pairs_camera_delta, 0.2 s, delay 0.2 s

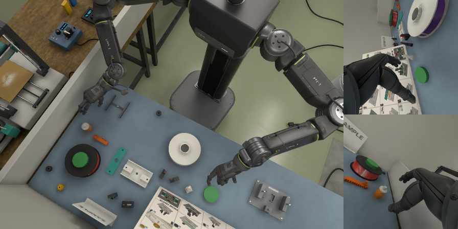R -346 -27 976, -41 60 68, -62 36 -69, 70, tips 13 0 104, 20 80 106, 5 84 105, -8 34 55, -18 33 50. L 195 258 874, 1 81 58, 100 -2 1, 81, tips 13 11 103, 20 -89 104, 6 -90 105, -8 -33 56, -18 -33 50. Base. Camera 1027, 1 -31 -95

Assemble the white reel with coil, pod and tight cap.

R: position x=-25 y=+37 z=+5 rotation rx=+11.9 ry=+12.6 rz=-3.8 grip=-36 thumb thumb_x=+0 thumb_y=+17 thumb_z=+0 index index_x=+0 index_y=-17 index_z=-1 middle middle_x=+0 middle_y=-21 middle_z=+0 ring ring_x=+0 ring_y=+0 ring_z=-1 little little_x=+0 little_y=+0 little_z=+0 | L: position x=+0 y=+0 z=+0 thumb thumb_x=+0 thumb_y=+0 thumb_z=+0 index index_x=+0 index_y=+0 index_z=+0 middle middle_x=+0 middle_y=+0 middle_z=+0 ring ring_x=+0 ring_y=-1 ring_z=-1 little little_x=+0 little_y=+0 little_z=+0 | base forward=+0 left=+0 turn_left=+0.0
